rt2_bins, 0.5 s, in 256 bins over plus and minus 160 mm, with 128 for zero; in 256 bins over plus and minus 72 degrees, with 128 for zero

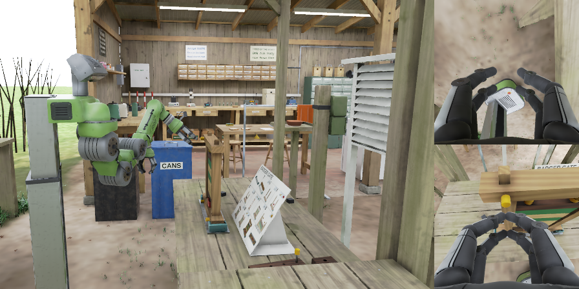R 571 176 1063, 72 -21 -66, -29 -96 0, 0, tips 18 -8 145, 18 5 146, -18 7 146, -18 -6 146. L 414 620 802, -2 -7 -100, 82 -57 2, 34, tips 18 25 147, 18 -25 147, -18 -25 147, -18 25 146. Base. Camera -2 -1519 1364, 38 91 -18, 92 -38 1

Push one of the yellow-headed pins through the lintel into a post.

0 140 124 128 128 128 128 255 128 127 129 128 132 130 128 130 130 128 125 130 128 128 128 128 128 128 186 128 128 128 128 128 128 128 128 128 128 128 128 128 128 128
